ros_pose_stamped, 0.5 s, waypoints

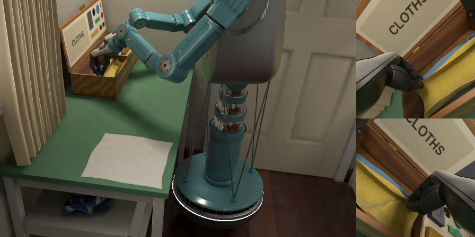R 578 -91 813, 8 0 -100, 100 2 8, 0, tips 16 32 124, 21 47 124, 5 46 125. L 573 96 815, 8 0 -100, -100 -2 -8, 0, tips 15 -38 125, 22 -51 126, 5 -51 125. Base. Camera 94 1509 1493, 8 -85 -52, -99 -14 7
right_pose: {position: {x: 0.5785, y: -0.0909, z: 0.8130}, orientation: {x: 0.701, y: 0.712, z: 0.028, w: 0.027}}
right_gripper: {position: 0.0000}
right_thumb: {thumb_x: 0.0159, thumb_y: 0.0317, thumb_z: 0.1243}
right_index: {index_x: 0.0206, index_y: 0.0468, index_z: 0.1244}
right_middle: {middle_x: 0.0047, middle_y: 0.0459, middle_z: 0.1254}
left_pose: {position: {x: 0.5729, y: 0.0958, z: 0.8145}, orientation: {x: -0.714, y: 0.699, z: -0.028, w: 0.030}}
left_gripper: {position: 0.0000}
left_thumb: {thumb_x: 0.0154, thumb_y: -0.0377, thumb_z: 0.1254}
left_index: {index_x: 0.0219, index_y: -0.0512, index_z: 0.1259}
left_middle: {middle_x: 0.0046, middle_y: -0.0514, middle_z: 0.1255}
base: {forward: 0.0000, left: 0.0000, turn_left: 0.000}

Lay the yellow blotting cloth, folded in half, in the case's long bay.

right_pose: {position: {x: 0.6001, y: -0.0906, z: 0.7831}, orientation: {x: 0.699, y: 0.711, z: 0.052, w: 0.051}}
right_thumb: {thumb_x: 0.0160, thumb_y: 0.0443, thumb_z: 0.1207}
right_index: {index_x: 0.0200, index_y: 0.0396, index_z: 0.1214}
right_middle: {middle_x: 0.0049, middle_y: 0.0417, middle_z: 0.1232}
left_pose: {position: {x: 0.5941, y: 0.0964, z: 0.7854}, orientation: {x: -0.714, y: 0.699, z: -0.029, w: 0.031}}
left_thumb: {thumb_x: 0.0163, thumb_y: -0.0561, thumb_z: 0.1187}
left_index: {index_x: 0.0201, index_y: -0.0393, index_z: 0.1215}
left_middle: {middle_x: 0.0047, middle_y: -0.0469, middle_z: 0.1234}
base: {forward: -0.0002, left: 0.0007, turn_left: 0.000}
